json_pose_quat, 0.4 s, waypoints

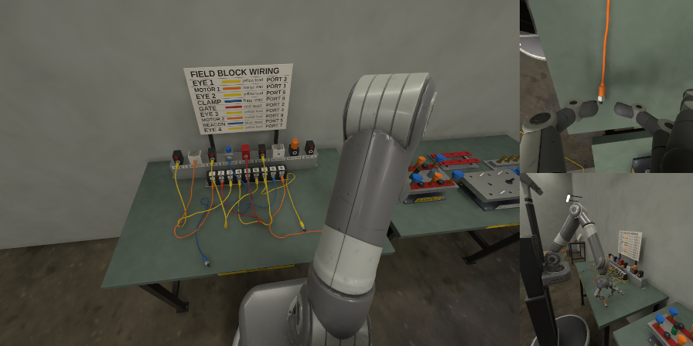R 372 -311 66, 11 -7 -99, 99 -10 12, 24, tips 0 -25 158, 30 125 157, 0 23 160, -30 124 157. Base. Head -8 47. Camera 19 146 815, 67 -9 -73, -14 -99 0
{"arm": {"position": [0.372, -0.311, 0.066], "rotation": [0.062, 0.742, 0.667, 0.019], "gripper": 0.024, "thumb": [0.000, -0.025, 0.158], "index": [0.030, 0.125, 0.157], "middle": [0.000, 0.023, 0.160], "ring": [-0.030, 0.124, 0.157]}, "base": [0.000, 0.000, 0.000], "head": [-0.138, 0.822]}

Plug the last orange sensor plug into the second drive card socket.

{"arm": {"position": [0.371, -0.310, 0.004], "rotation": [0.062, 0.755, 0.652, 0.019], "ring": [-0.030, 0.124, 0.158]}}
